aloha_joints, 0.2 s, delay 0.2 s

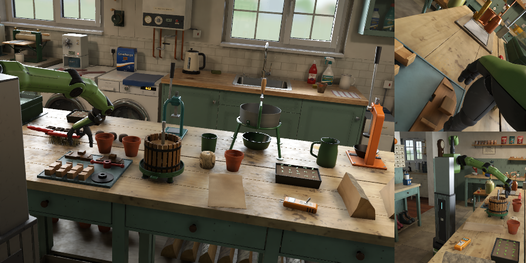R joints -55 77 35 66 61, 159 -701 77, 4 -2 -100, 95 32 3, 81, tips 15 -2 124, 23 92 126, 6 96 125, -10 40 66. Torso joints 819. Base. Camera -1031 635 766, 39 -86 -33, -90 -43 7
[-0.954, 1.343, 0.604, 1.147, 1.058, 0.85, 0.015, -0.002, 0.124, 0.023, 0.092, 0.126, 0.006, 0.096, 0.125, -0.010, 0.040, 0.066, 0.819, 0.000, 0.000, 0.000]

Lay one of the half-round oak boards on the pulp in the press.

[-0.949, 1.334, 0.608, 1.132, 1.051, 0.49, 0.015, 0.018, 0.124, 0.024, 0.076, 0.126, 0.006, 0.078, 0.125, -0.010, 0.040, 0.066, 0.819, 0.000, 0.000, 0.000]
